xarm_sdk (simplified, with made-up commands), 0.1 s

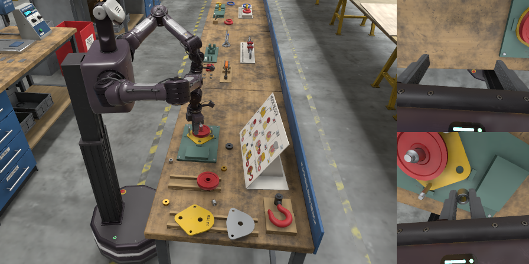R 432 -67 958, 0 -1 -100, 33 -95 1, 19. L 459 230 1027, -1 0 -100, -23 -97 0, 110. Base. Camera 371 -1364 1920, 5 80 -60, 100 -7 -1
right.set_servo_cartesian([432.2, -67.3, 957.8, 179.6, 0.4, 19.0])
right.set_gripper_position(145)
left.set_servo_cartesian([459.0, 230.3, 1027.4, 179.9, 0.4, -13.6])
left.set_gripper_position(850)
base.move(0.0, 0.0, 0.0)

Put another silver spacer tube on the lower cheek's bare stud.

right.set_servo_cartesian([415.9, -27.0, 963.3, 179.8, 0.0, 17.1])
right.set_gripper_position(65)
left.set_servo_cartesian([458.8, 230.6, 1027.3, 179.9, 0.4, -13.6])
base.move(-0.1, -0.1, 0.0)
